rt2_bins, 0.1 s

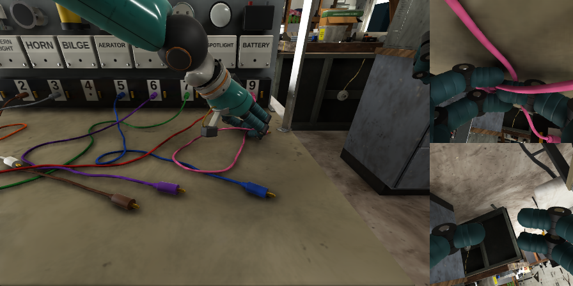R 502 -344 132, 67 0 -74, 27 93 25, 26, tips 0 -22 129, 12 21 131, -12 21 131. L 585 -85 8, 38 -56 -74, 71 69 -16, 0, tips 0 5 127, 12 -6 129, -12 3 127. Base. Head 0 29. Camera 191 0 193, 88 0 -48, 0 -100 0

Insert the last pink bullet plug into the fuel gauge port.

0 128 128 128 128 128 128 203 128 128 128 128 128 128 128 128 128 128 128 131 128 128 128 255 128 128 128 128 128 128 128 128 128 128 128 128 128 128
